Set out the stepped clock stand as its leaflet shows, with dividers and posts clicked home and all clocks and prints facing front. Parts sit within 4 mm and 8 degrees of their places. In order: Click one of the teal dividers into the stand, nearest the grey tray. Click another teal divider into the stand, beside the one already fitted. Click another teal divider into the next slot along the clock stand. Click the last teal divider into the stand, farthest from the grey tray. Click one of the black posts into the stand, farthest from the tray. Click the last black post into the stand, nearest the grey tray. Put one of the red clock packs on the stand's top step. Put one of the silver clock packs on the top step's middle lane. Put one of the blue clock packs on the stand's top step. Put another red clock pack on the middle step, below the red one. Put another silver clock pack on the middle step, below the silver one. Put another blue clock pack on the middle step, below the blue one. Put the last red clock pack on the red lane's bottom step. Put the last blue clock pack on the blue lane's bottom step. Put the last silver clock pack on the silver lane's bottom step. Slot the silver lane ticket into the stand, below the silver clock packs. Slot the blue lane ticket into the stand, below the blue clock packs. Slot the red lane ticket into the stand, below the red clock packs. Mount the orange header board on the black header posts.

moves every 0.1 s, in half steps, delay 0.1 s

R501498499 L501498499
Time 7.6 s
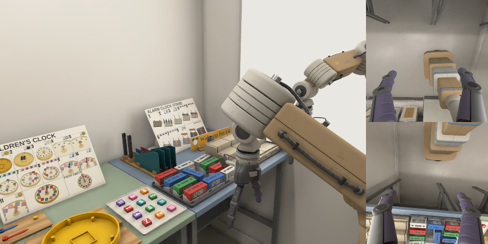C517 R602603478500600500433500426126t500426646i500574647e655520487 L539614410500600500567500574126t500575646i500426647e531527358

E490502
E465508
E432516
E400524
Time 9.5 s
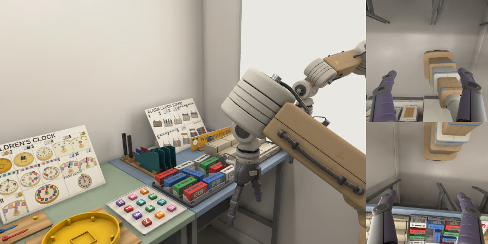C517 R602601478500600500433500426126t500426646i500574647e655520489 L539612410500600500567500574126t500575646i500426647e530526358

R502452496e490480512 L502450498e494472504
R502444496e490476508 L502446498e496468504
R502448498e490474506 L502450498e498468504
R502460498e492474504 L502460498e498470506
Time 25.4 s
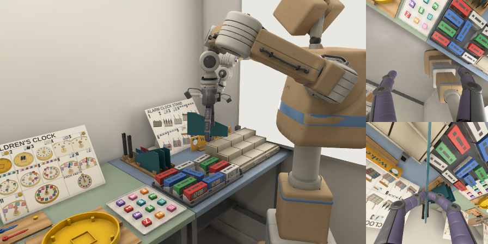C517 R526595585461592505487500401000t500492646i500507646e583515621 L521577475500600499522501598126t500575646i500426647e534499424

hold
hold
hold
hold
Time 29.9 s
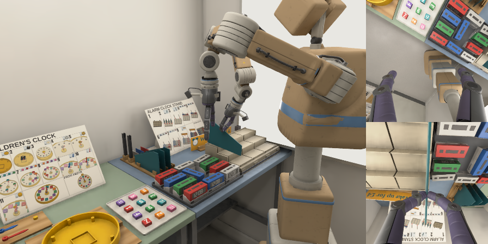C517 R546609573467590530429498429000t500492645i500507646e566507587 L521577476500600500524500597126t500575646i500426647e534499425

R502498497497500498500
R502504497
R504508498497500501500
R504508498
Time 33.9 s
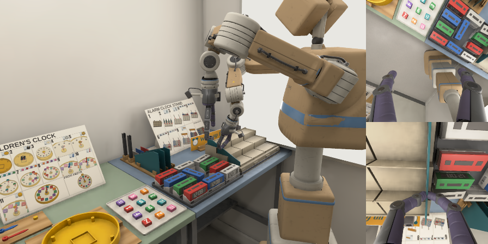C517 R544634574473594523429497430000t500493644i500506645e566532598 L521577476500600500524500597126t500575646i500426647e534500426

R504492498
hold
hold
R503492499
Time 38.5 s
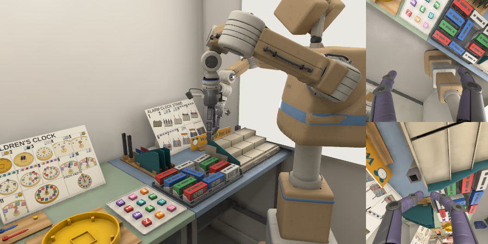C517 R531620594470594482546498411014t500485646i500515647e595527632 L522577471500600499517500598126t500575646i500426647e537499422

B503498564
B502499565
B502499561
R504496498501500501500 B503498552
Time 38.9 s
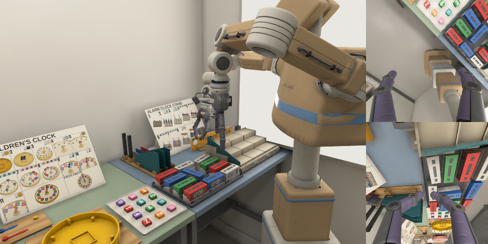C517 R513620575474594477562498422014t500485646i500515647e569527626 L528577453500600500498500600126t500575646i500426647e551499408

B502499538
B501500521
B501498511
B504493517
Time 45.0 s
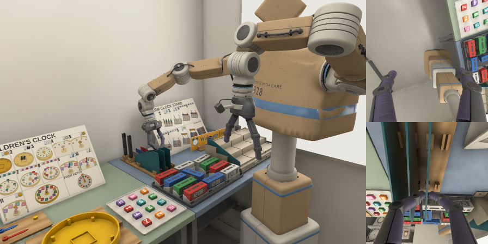C517 R463633574524594475572500569004t500489646i500510647e497539593 L540577435500600500456500590126t500575646i500426647e583499404

Rt500505500i500495500
Rt500503498i500494497
Rt500509495i500485492
Rt500514492i500477487
Rt500515492i500478487
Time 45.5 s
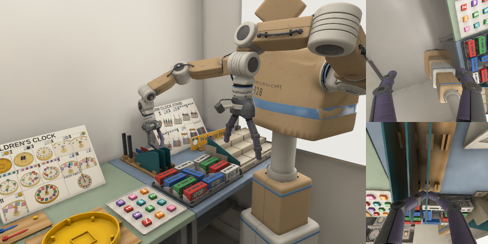C517 R463633574524594475572500569000t500492645i500507646e497539593 L540577435500600500456500590126t500575646i500426647e583499404

Ri500477488
Ri500478488
Rt500515493
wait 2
R506482498
R506468498
R504454501
R506440500
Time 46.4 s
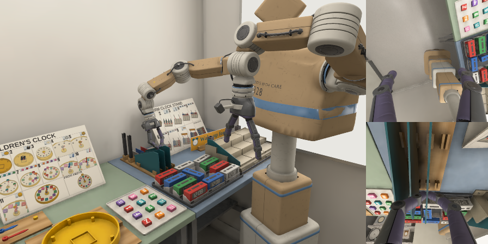C517 R463629574524594475572500569000t500493645i500507646e497535595 L540577435500600500456500590126t500575646i500426647e583499404

R506420500
R506402498
R508398497
R512400492501502497500
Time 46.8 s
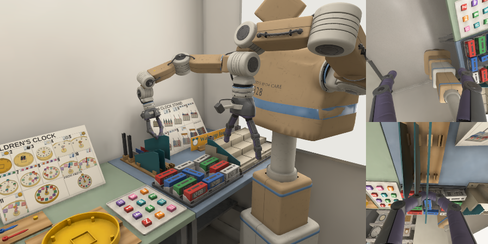C517 R462611574524594475572500569000t500493645i500507646e498523600 L540577435501600500456500590126t500575646i500426647e583499404

R528418471501514497500e514456522
R543440447499528498500e526466548
R556468429499536498500e524490549
R560490419497542499500e520512544
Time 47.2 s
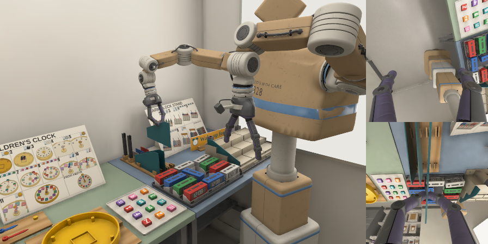C517 R468596566520594472581500558000t500493645i500507646e504516609 L540577435501600500456500590126t500575646i500426647e583499404

R559500415497546499500e513518531
R560502411497548497500e505516515
R558500407495548498500
R554500407496550499500
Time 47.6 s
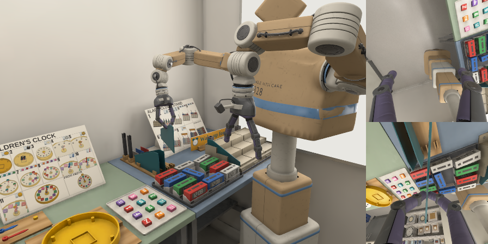C517 R480596548510594466596500528000t500493645i500507646e505520614 L540577435501600500456500590126t500575646i500426647e583499404

R550502408496554499500
R549502406496556499500
R551498403496556499500
R551496405496556499500e467484401
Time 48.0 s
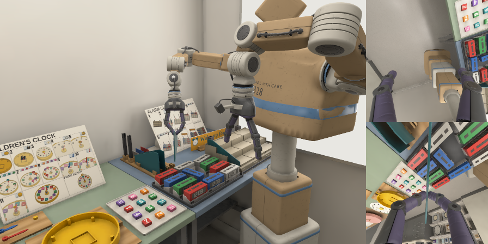C517 R488597530497593463600501493000t500493645i500507646e502520607 L540577435501600500456500590126t500575646i500426647e583499404

R553494411496556499500e472474387
R557490414496556501500
R552488426498550501500
R544490440498542501500
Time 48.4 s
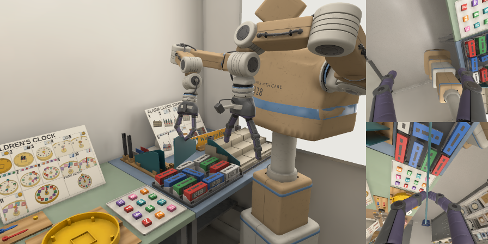C517 R500596508480592466586500449000t500493645i500507646e496514575 L540577435501600500456500590126t500575646i500426647e583499404

R535492454498532501500
R525492468498522501500e515480435
R514494486498512501500e511482466
R506496498
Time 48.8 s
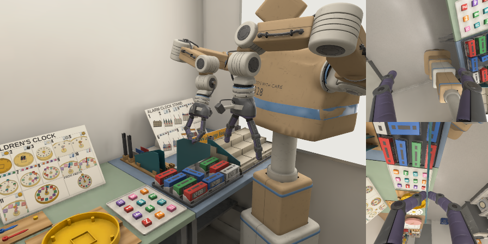C517 R506595500473592470574500433000t500493645i500507646e499510561 L540577434500600500456500590126t500575646i500426647e583499404

hold
hold
hold
hold
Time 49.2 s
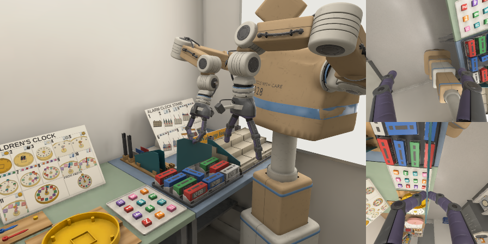C517 R506595499472591470573500432000t500493645i500507646e499509560 L540577435500600500456500590126t500575646i500426647e583499404

R503498503
R501498504
hold
hold
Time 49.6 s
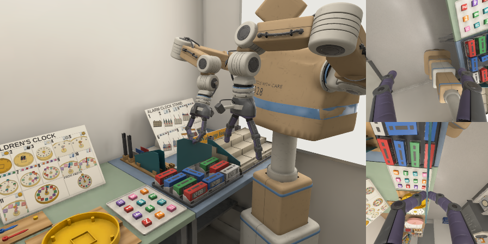C517 R506595499472591470573500432000t500493645i500507646e499509560 L540577434500600500456500590126t500575646i500426647e583499404

hold
B499501497
B497505488
B493511474
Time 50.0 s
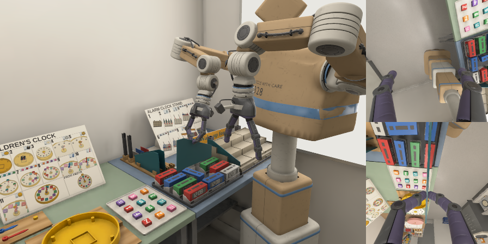C517 R506595500472591470573500431000t500493645i500507646e501509561 L540577435501600500456500590126t500575646i500426647e582499404

B490516460
B487521448
B485525438
B484528432
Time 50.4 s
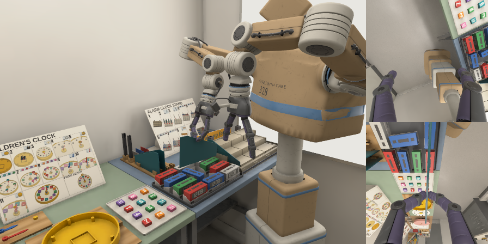C517 R511595507469591473565500424000t500493645i500507646e512509567 L538577438500600500466500594126t500575646i500426647e577499402

B482530426
B482530427
B482530427
B484528433
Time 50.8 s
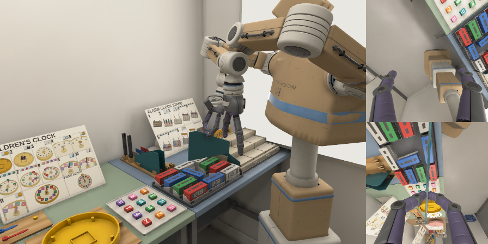C517 R525595519464591482545500411000t500493645i500507646e543509579 L535577446500600500490500599126t500575646i500426647e562499403

B485525439
B487521448
B490516460
B493511474
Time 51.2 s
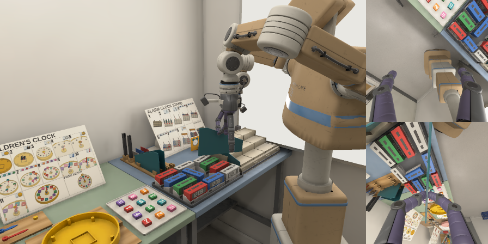C517 R536595525461591488530500405000t500493645i500507646e559510581 L533577451500600500506500600126t500575646i500426647e555499404

B497505487
B501500491
B506497483
B512495470
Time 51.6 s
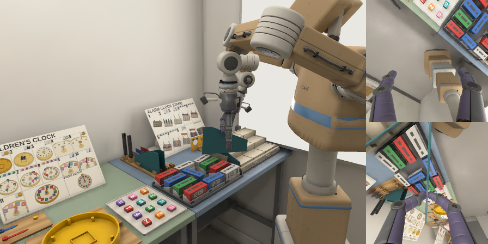C517 R539595527461591490525500403000t500493645i500507646e566510582 L533577454500600500511500599126t500575646i500426647e551499406

B517492457
B521490446
B524488437
B526487429
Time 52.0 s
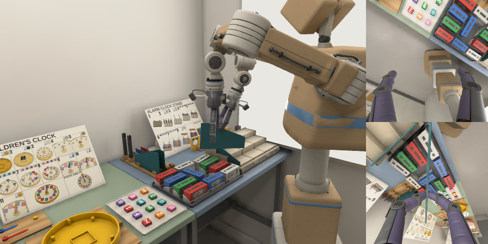C517 R538595542460591495512500401000t500493645i500507646e572510593 L523577470500600500523500597126t500575646i500426647e535499420

B527486427
R506496501500500500500 B528486426
B527487429
B524488435
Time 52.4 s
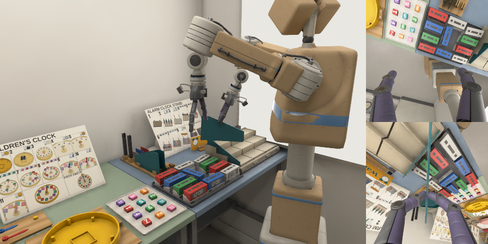C517 R542595571460591505488500401000t500493645i500507646e589509614 L510577505500600500546500589126t500575646i500426647e508499457

B520490445
B517492455
R503496494 B512494468
B506497483
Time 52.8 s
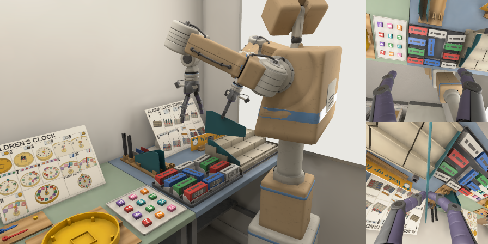C517 R548595588461591510474500403000t500493645i500507646e598509622 L507577527500600499559501581126t500575646i500426647e499499475

hold
hold
hold
hold
